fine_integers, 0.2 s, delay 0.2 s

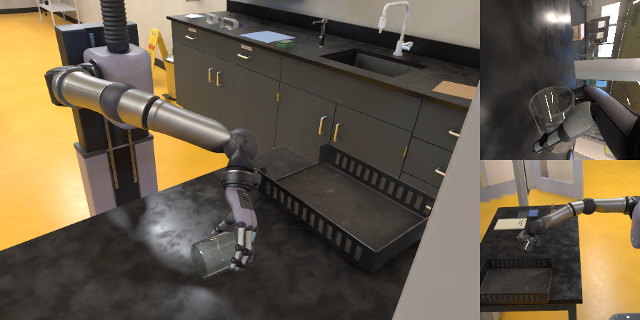R 695 -85 36, -6 -55 -83, 99 -11 0, 81, tips 13 -11 103, 17 88 105, 3 90 105, -10 90 102. Camera 1108 -398 533, -67 55 -50, 62 79 3
69515,-8487,3605,19996,17994,-6035,8060,1268,-1094,10303,1739,8755,10475,345,8969,10543,-1027,9015,10239

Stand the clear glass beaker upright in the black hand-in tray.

69501,-8280,3619,19480,17544,-6743,8060,1268,-1114,10348,1744,8887,10426,348,8990,10539,-1019,8955,10231
